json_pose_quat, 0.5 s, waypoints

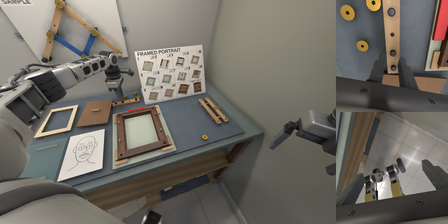R 379 -239 175, 0 0 -100, -22 -97 0, 110. L 531 477 65, -1 0 -100, -91 -41 1, 25. Base. Head 21 44. Camera 117 30 477, 67 26 -70, 36 -93 0
{"right": {"position": [0.379, -0.239, 0.175], "rotation": [0.000, 0.994, -0.112, 0.000], "gripper": 0.110}, "left": {"position": [0.531, 0.477, 0.065], "rotation": [0.000, 0.839, -0.544, -0.004], "gripper": 0.025}, "base": [0.000, 0.000, 0.000], "head": [0.373, 0.769]}

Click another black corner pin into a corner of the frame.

{"left": {"position": [0.531, 0.474, 0.036], "rotation": [0.000, 0.840, -0.543, 0.002]}}
